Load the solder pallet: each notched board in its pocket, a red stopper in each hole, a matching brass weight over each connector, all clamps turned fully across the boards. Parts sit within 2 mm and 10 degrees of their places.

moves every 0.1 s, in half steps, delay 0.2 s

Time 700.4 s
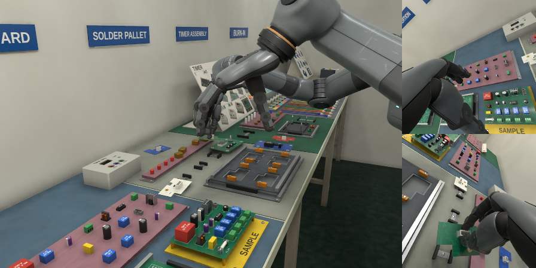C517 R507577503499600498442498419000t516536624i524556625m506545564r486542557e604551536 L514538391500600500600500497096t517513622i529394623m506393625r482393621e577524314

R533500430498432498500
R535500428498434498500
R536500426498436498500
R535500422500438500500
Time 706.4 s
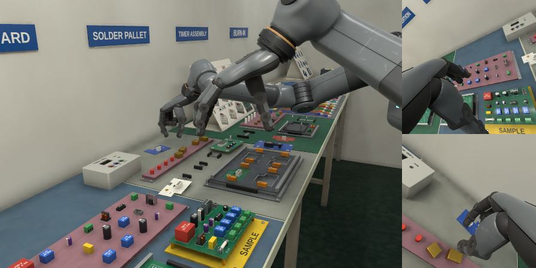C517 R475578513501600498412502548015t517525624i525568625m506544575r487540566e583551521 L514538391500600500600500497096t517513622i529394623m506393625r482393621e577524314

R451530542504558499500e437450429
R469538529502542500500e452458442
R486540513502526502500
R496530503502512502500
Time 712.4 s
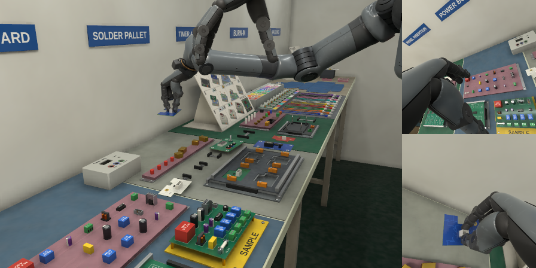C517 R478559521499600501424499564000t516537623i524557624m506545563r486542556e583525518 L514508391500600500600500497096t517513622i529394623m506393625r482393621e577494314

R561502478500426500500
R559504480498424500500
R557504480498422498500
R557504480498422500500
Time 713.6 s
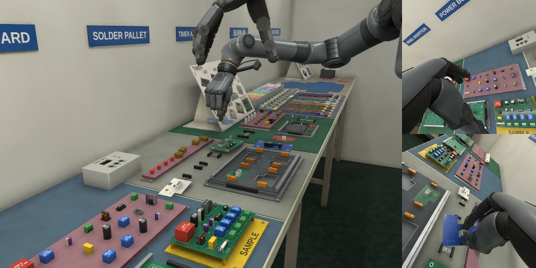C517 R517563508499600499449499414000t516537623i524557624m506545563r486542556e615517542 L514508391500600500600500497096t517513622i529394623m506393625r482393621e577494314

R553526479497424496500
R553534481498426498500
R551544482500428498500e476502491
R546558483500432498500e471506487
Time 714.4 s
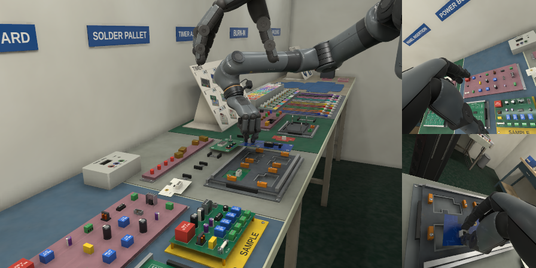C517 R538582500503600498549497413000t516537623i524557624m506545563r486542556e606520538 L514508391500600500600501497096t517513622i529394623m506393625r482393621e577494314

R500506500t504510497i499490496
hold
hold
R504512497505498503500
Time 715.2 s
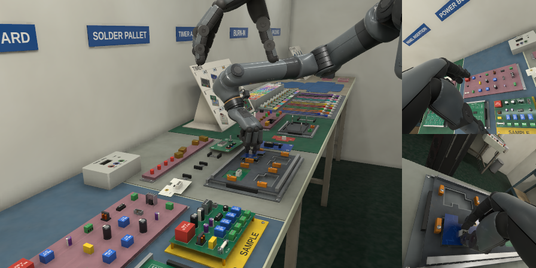C517 R539589500501600503557501418000t516537623i524557624m506545563r486542556e604523535 L514508391500600500600500497096t517513622i529394623m506393625r482393621e577494314

R500504500
R498502502
R497500505
R497500505
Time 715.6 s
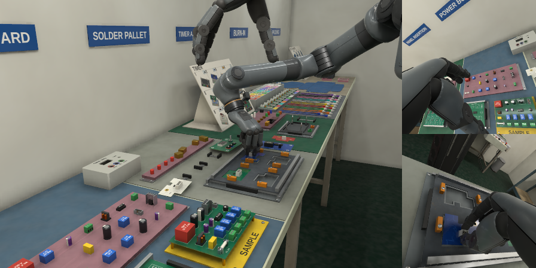C517 R539591500502600504557502418000t517537623i524557624m506545563r486542556e604524535 L514508391500600500600500497096t517513622i529394623m506393625r482393621e577494314

R501500504
R502502500505500503500
R502504498509500506500
R502504498
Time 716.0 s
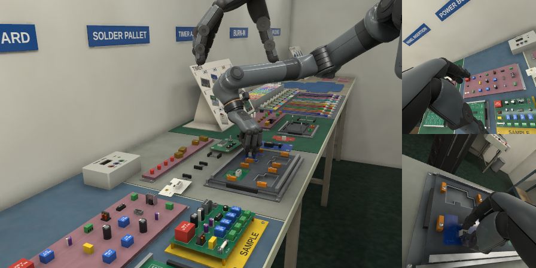C517 R539591500501600504557503418000t516537623i524557624m506545563r486542556e604524535 L514508391500600500600500497096t517513622i529394623m506393625r482393621e577494314

hold
hold
R500500500t502507498i499492497
Rt501502499i500497499
Rt500499500i500501500
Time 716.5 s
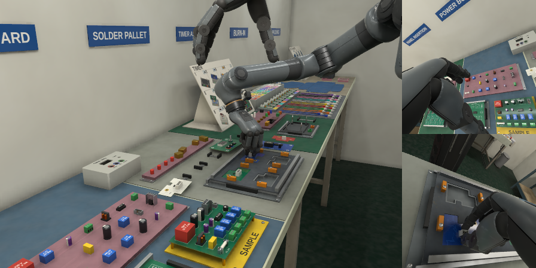C517 R539591500499600508557507418000t516537623i524557624m506545563r486542556e605523535 L514508391500600500600500497096t517513622i529394623m506393625r482393621e577494314

Rt500499500i500501500
R500498500t500498500i500502500
R500492500t500498500i500503500
R502470502t501493500i501506500m500500502r500499502
R508450509t501489500i501511500m500500506r500499505
R528444539498498500500t501490500i501508500m500498507r500499505
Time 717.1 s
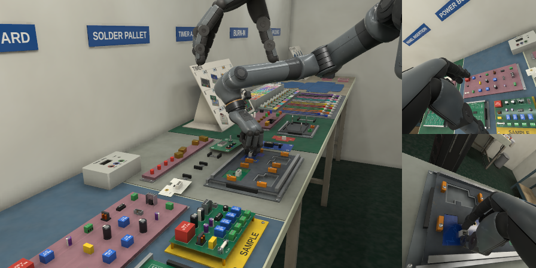C517 R539591500499600508557507418002t516534624i525560625m506545563r486542556e605523536 L514508391500600500600500497096t517513622i529394623m506393625r482393621e577494314

R550450570498496498500m500499507r500499506
R567470589498494498500m500500506r500499505
R572490596496492499500i500501500r500499504
R572500598496492499500
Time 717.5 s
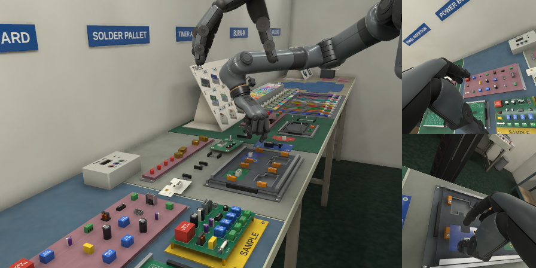C517 R545580508499600507559506419016t517523624i526569625m506543571r487541562e612516542 L513508391500600501600500497096t517513622i529394623m506393625r482393621e577494314

R570500598496494499500r500500501
R570500598495494497500e551444519
R572504598497494496500
R570516596498494498500
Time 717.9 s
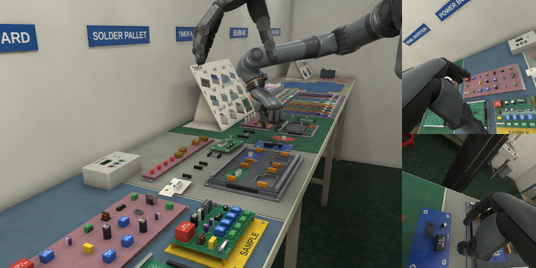C517 R561578530498600503563504422018t517523624i526570625m506544574r487540566e627505549 L514508391500600501600500497096t517513622i529394623m506393625r482393621e577494314

R562528586498494498500
R540542555
R514550522
R503534504
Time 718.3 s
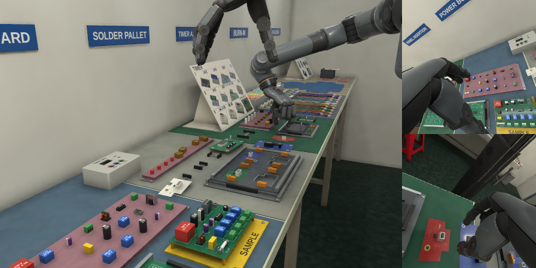C517 R576581550499600500566501425018t517522624i526570625m506544574r487540566e635497551 L514508391500600501600500497096t517513622i529394623m506393625r482393621e577494314

R500510498500500500500
hold
hold
R502514500t500503500i500499500
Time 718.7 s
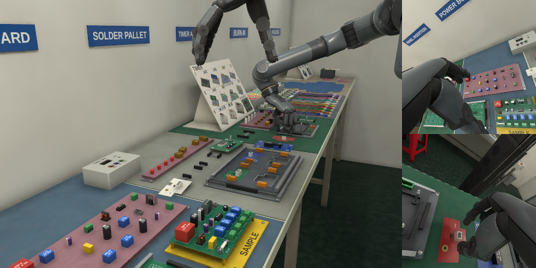C517 R578588553500600500567500425018t517522624i526570625m506544574r487540566e635501550 L513508391500600500600500497096t517513622i529394623m506393625r482393621e577494314

R502530498t500505500i500496500
R500530498t500505500
R500522500t500504500i500496500
Rt500504500i500496500
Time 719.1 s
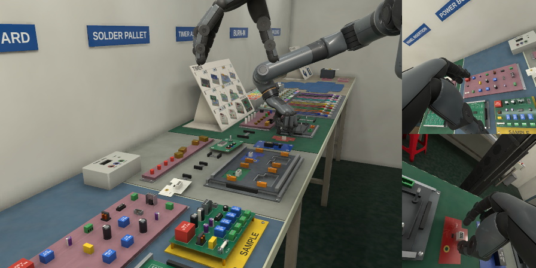C517 R579592552500600500567500425015t517525624i526569625m506544574r487540566e635504549 L514508391500600500600500497096t517513622i529394623m506393625r482393621e577494314

Ri500496500
Rt500504500i500496500
R500500500t500504500i500496500
Rt500504500i500496500
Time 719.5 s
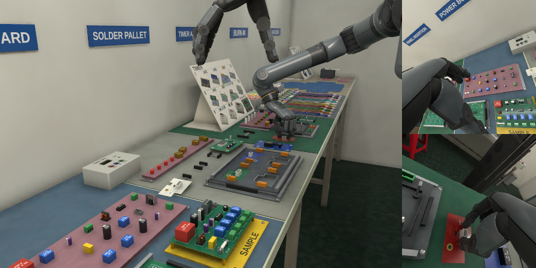C517 R579594552500600500567500425008t517529624i525564625m506544574r487540566e634506549 L514508391500600500600500497096t517513622i529394623m506393625r482393621e577494314

Rt500504500i500496500
Rt500501499i500499499
Rt501505498i500495498m500500499r500500499
Rt501509497i499492497m500500497r500500497
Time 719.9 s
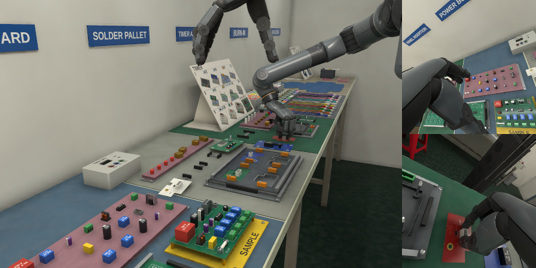C517 R579594552500600500567500425002t517533624i525560625m506544574r487540566e634506549 L514508391500600500600500497096t517513622i529394623m506393625r482393621e577494314

R500496500t501510497i499491497
R500488500m500500497r500500497
R500466498500502500500m500500497r500500497
R498446492500506500500m500500497r500500497
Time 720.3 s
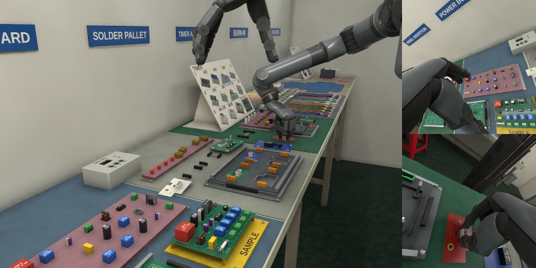C517 R579594553500600500567500425001t516534623i525559624m506544572r487540564e634505549 L514508391500600500600500497096t517513622i529394623m506393625r482393621e577494314

R489432467500518500500m500500497r500500497
R477430437500530498500e507452507
R467452415500538498500m500500497r500501497e503472504
R463480403498542498500e506494501
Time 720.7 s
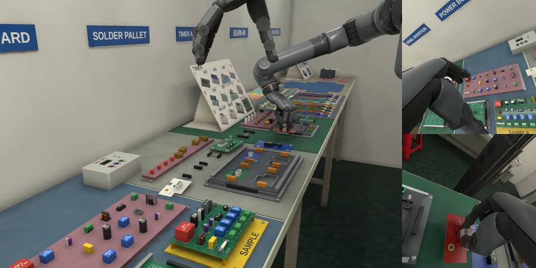C517 R578586551500600500563501423000t516535623i525559624m506544569r487540561e637498551 L514508391500600500600500497096t517513622i529394623m506393625r482393621e577494314

R462496401496546499500m500500497e504508499
R461498404498548500500m500501498r500501499
R461500406498550500500
R463500405498552500500
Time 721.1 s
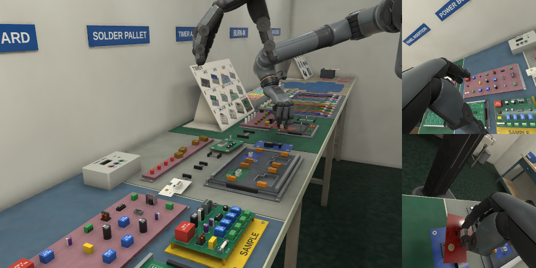C517 R570577530501600500534500406000t516535623i525559624m506544565r487541557e638494551 L514508391500600500600500497096t517513622i529394623m506393625r482393621e577494314

R463500403498552502500
R463500405498552502500
R463500407498552500500
R461502408498552502500
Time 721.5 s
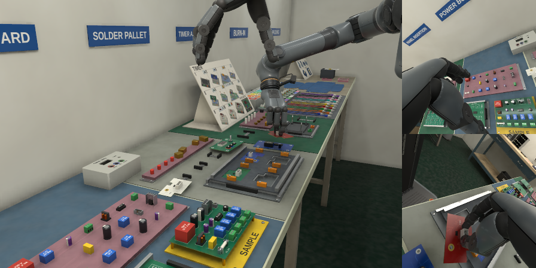C517 R561577509501600500496500400001t516535623i525559624m506545564r487542557e638497551 L514508391500600500600500497096t517513622i529394623m506393625r482393621e577494314

R461502406496550503500
R462500401496548503500
R461498398498548502500
R459500396498546502500
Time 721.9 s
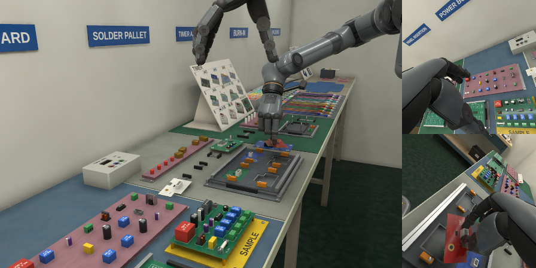C517 R553578489501600499459499409001t516535623i525559624m506545564r487542557e635501550 L514508391500600500600500497096t517513622i529394623m506393625r482393621e577494314

R457510396499542504500t503508498i499491497r500501499
R460522402499538504500
R473538434498526502500
R488546468498514502500
